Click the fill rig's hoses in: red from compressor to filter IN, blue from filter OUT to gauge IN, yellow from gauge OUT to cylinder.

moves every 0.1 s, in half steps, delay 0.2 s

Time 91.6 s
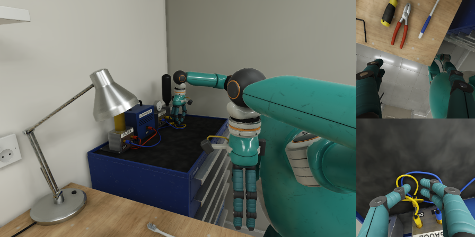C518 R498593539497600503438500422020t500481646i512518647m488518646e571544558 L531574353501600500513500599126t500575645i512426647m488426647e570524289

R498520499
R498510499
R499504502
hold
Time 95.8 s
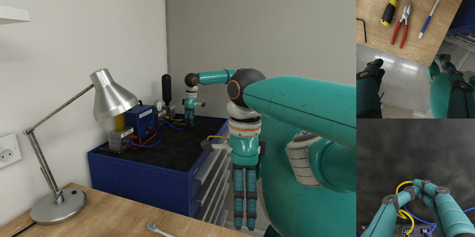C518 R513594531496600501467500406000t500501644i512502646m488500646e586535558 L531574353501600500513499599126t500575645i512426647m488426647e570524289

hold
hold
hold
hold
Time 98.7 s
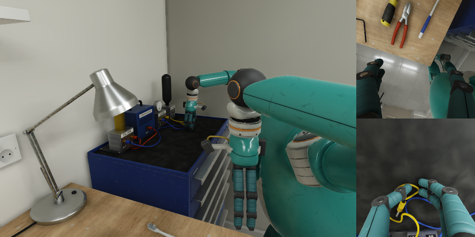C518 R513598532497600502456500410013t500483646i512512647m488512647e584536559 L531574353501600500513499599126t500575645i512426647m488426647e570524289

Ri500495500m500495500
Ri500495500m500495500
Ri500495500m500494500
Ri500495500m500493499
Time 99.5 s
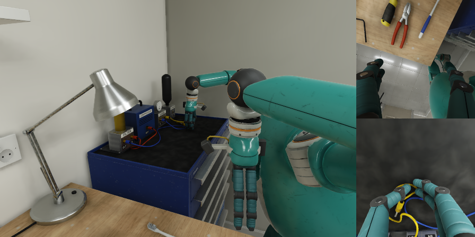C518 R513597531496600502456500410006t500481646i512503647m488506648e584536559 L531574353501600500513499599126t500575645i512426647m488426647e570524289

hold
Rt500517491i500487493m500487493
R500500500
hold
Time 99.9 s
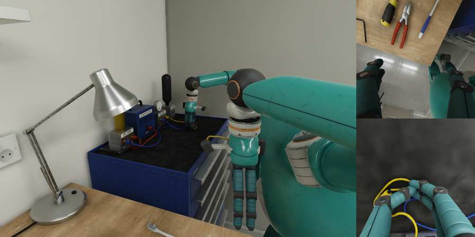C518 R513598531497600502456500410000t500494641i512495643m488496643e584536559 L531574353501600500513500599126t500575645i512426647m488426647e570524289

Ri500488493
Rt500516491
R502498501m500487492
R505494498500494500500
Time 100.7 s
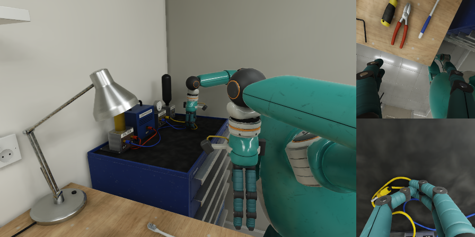C518 R515597530496600501465500406000t500494641i512495643m488495643e587534558 L531574353501600500513500599126t500575645i512426647m488426647e570524289

R535500477501464498500
R526502482501472498500t500516491m500487492
R515502489498484499500
R509500495498492499500
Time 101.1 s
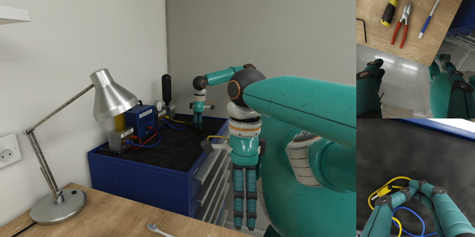C518 R523597525496600501492501400000t500494641i512495643m488495643e593529556 L531574353501600500513499599126t500575645i512426647m488426647e570524289

hold
hold
hold
hold
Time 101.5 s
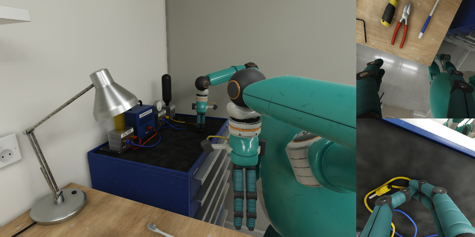C518 R525597524496600500498500400000t500495642i512495643m488495643e594528556 L531574353501600500513499599126t500575645i512426647m488426647e570524289

hold
Rt500514493i500490494m500490494
Rt500503498i500504499m500504499
Rt500489503i500518503m500514502
Rt500484504i500523503m500520503
Ri500520503
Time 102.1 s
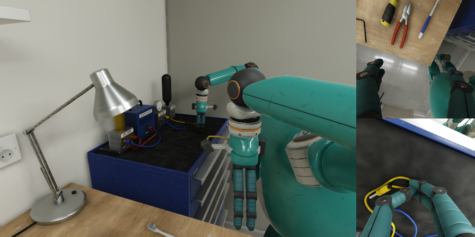C518 R525597524497600500498500400000t500495642i512498644m488497643e594528556 L531574353501600500513500599126t500575645i512426647m488426647e570524289

Rm500515502
Rm500509501
hold
R500498500i500501500
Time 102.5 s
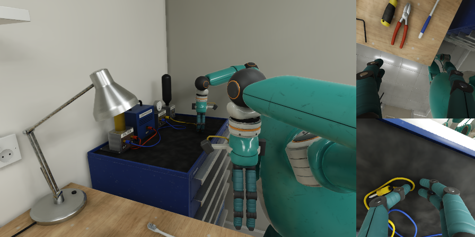C518 R525597524497600500498500400021t500479646i512518646m488516646e594528556 L531574353501600500513500599126t500575645i512426647m488426647e570524289

R500496500
R499492502500504500500
R499490504500514500500
R498490506500532500500
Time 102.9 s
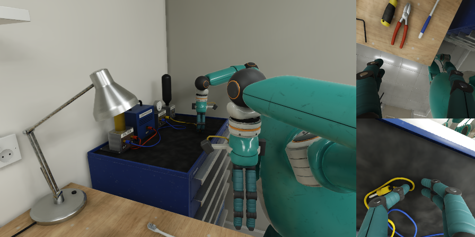C518 R525596524497600500498500400024t500479646i512520647m488520646e594528556 L531574353501600500513500599126t500575645i512426647m488426647e570524289

R496490509500554500500
R496492511500568500500
R495496513500574500500
R492500514500576500500
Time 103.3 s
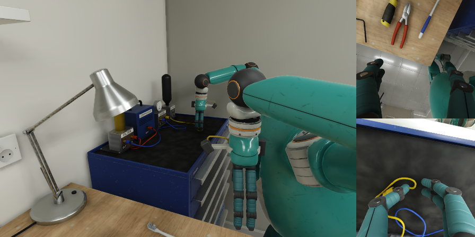C518 R524594525497600501469500405024t500479646i512520647m488520647e594528556 L531574353501600500513500599126t500575645i512426647m488426647e570524289

R495500513500576500500
R496500511502572501500
R496500511501568503500
R494502509499554502500
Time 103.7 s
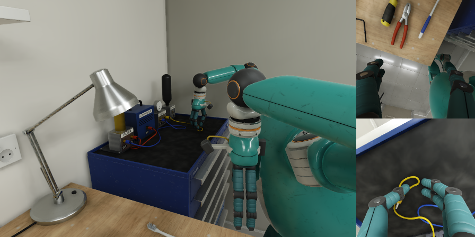C518 R523594528498600502423500436024t500479646i512520647m488520647e593529556 L531574353501600500513500599126t500575645i512426647m488426647e570524289

R497500507500532500500
R499500504500514500500
R499500502500506500500
hold
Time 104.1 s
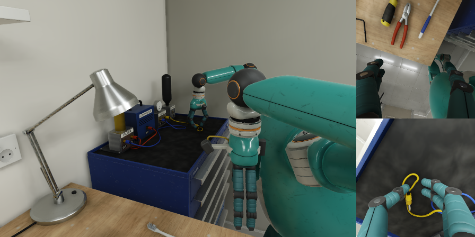C518 R522594530499600503407500464024t500479646i512520647m488520647e592529556 L531574353501600500513500599126t500575645i512426647m488426647e570524289

hold
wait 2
R498508499
R496518499
R496520499
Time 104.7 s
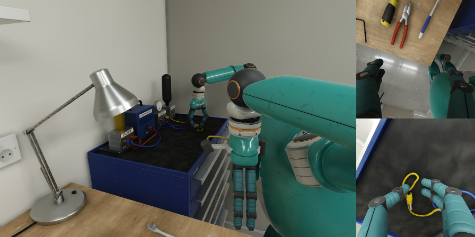C518 R522594530499600503406500466024t500479646i512520647m488520647e592529556 L531574353501600500513500599126t500575645i512426647m488426647e570524289

R498516499
R502510501
R502504505
R506502513
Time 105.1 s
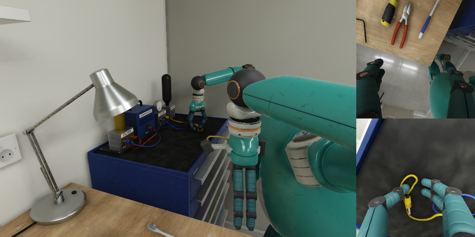C518 R521598530499600503406500466024t500479646i512520647m488520647e591530557 L531574353501600500513500599126t500575645i512426647m488426647e570524289

R510500519
R514500525e522486494
R511500526500498500500
R507500526
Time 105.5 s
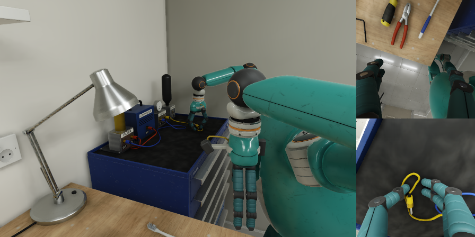C518 R523598534499600503406500466024t500479646i512520646m488520647e594527556 L531574353501600500513499599126t500575645i512426647m488426647e570524289

R502500527500498500500
R496500522
R493500517
R493502512
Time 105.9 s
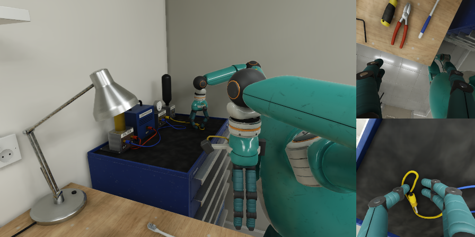C518 R524598538498600503407500465024t500479646i512520646m488520647e597526555 L531574353501600500513499599126t500575645i512426647m488426647e570524289

R494502509
hold
hold
hold
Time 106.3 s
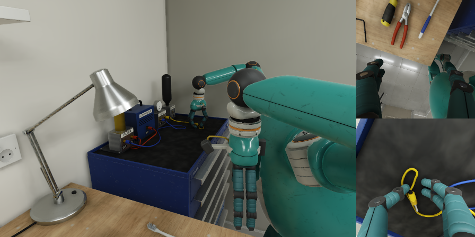C518 R523598541499600503407500464024t500479646i512520646m488520647e596526555 L531574353501600500513499599126t500575645i512426647m488426647e570524289

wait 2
R500496500t500498499i500503500m500502500
R500490500
R499484504501496498500t500498500
R501482509501492496500i500501500
R500486517503482493500
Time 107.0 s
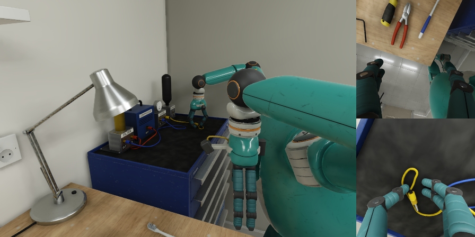C518 R523597541499600503407500464027t500477645i512522646m488521647e596526555 L531574353501600500513500599126t500575645i512426647m488426647e570524289

R500490528506474490500
R500494528507474488500
R499498523506478490500
hold
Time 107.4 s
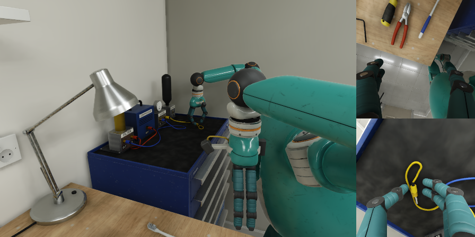C518 R523594545504600507413506451029t500476645i512522646m488522647e594528556 L531574353501600500513499599126t500575645i512426647m488426647e570524289

R500500504501496498500
hold
hold
hold
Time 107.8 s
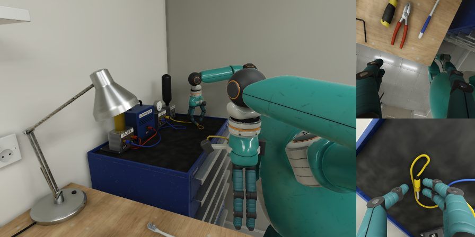C518 R523594548507599509417510445029t500476645i512522646m488522647e593529556 L531574353501600500513499599126t500575645i512426647m488426647e570524289

R500512500496500505500t500505500i500495500m500495500
R500522500494500510500
R500520500494500509500t500505500m500495500
R500512500498500506500t500505500i500495500m500495500
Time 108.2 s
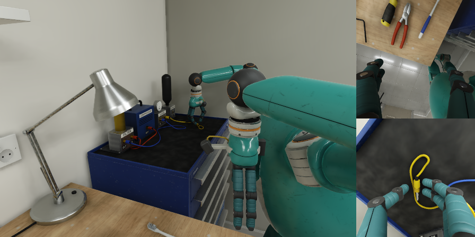C518 R523596548503600506417506444023t500480645i512519646m488519647e594528556 L531574353501600500513500599126t500575645i512426647m488426647e570524289

R500508500t500505500i500495500m500495500
Rt500505500m500495500
Rt500505500i500495500m500495500
Rt500501500i500495500m500499500
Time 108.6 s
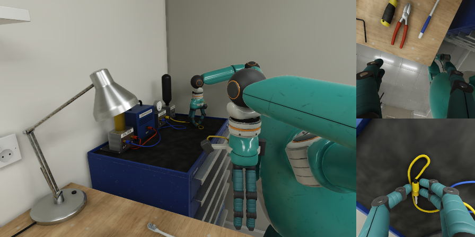C518 R523598548501600505417504444012t500485646i512514646m488514647e596527555 L531574353501600500513499599126t500575645i512426647m488426647e570524289

Rt500501500i500499500m500499500
Rt500511495i500492497m500491496
Rt500521490i500485493m500483493
Rt500522489i500484493m500483492
